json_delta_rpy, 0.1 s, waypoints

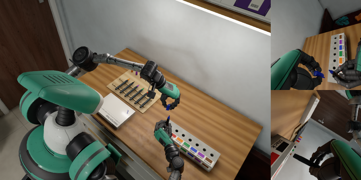R 483 -249 128, 92 35 -14, -35 94 4, 8, tips 16 34 124, 25 57 126, 7 58 125, -10 43 56, -22 42 51. L 499 -227 244, 0 1 -100, -62 79 0, 6, tips 15 -36 124, 24 -58 126, 6 -55 125, -11 -42 56, -22 -42 51. Base. Camera -3 -497 970, 48 46 -75, 71 -71 2

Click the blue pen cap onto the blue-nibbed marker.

{"right": {"position": {"x": 0.3, "y": -0.5, "z": -5.8}, "rotation": {"roll": -0.6, "pitch": 0.3, "yaw": -0.5}, "grip": 0.00, "thumb": {"thumb_x": 1.8, "thumb_y": 15.9, "thumb_z": -5.2}, "index": {"index_x": -2.4, "index_y": -10.1, "index_z": -4.0}, "middle": {"middle_x": -0.6, "middle_y": -5.4, "middle_z": -1.9}, "ring": {"ring_x": -0.3, "ring_y": -0.5, "ring_z": -0.2}, "little": {"little_x": 0.4, "little_y": 0.0, "little_z": -0.1}}, "left": {"position": {"x": -6.2, "y": -11.3, "z": -6.6}, "rotation": {"roll": 0.3, "pitch": 0.0, "yaw": 0.3}, "grip": 0.00, "thumb": {"thumb_x": 1.0, "thumb_y": -7.9, "thumb_z": -2.2}, "index": {"index_x": -1.2, "index_y": 6.8, "index_z": -2.4}, "middle": {"middle_x": 0.0, "middle_y": 1.2, "middle_z": -0.5}, "ring": {"ring_x": -0.2, "ring_y": -0.2, "ring_z": -0.2}, "little": {"little_x": 0.6, "little_y": 0.4, "little_z": 0.2}}, "base": {"forward": -0.1, "left": -0.1, "turn_left": 0.0}}
